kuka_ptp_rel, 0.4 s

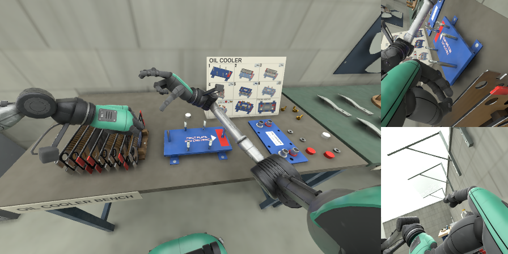R joints 45 19 -25 78 140 -66 -29, 509 -3 1101, -49 87 0, 64 36 68, 96, tips 15 -10 123, 24 104 125, 6 104 125, -10 40 66, -22 39 60. L joints 73 60 -64 118 94 -54 -55, 476 93 972, 44 -11 -89, 14 99 -5, 0, tips 16 -42 121, 23 -56 123, 6 -56 123, -10 -40 64, -21 -39 58. Torso joints 241. Base. Head -14 37. Camera 140 -21 1296, 69 -19 -70, -24 -97 3

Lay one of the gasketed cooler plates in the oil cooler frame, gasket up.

R: PTP_REL {A1 0.07, A2 -0.14, A3 -0.05, A4 -0.15, A5 -0.06, A6 0.00, A7 -0.07}
L: PTP_REL {A1 0.08, A2 -0.02, A3 0.08, A4 -0.05, A5 0.09, A6 -0.12, A7 0.00}
L: GRIP(13.0)
L: SET_thumb({thumb_x -0.6, thumb_y 6.8, thumb_z 2.4})
L: SET_index({index_x 0.7, index_y -3.3, index_z 1.2})
L: SET_middle({middle_x 0.1, middle_y -4.0, middle_z 2.3})
L: SET_ring({ring_x 0.0, ring_y 0.0, ring_z 2.6})
L: SET_little({little_x -0.2, little_y 0.6, little_z 2.5})
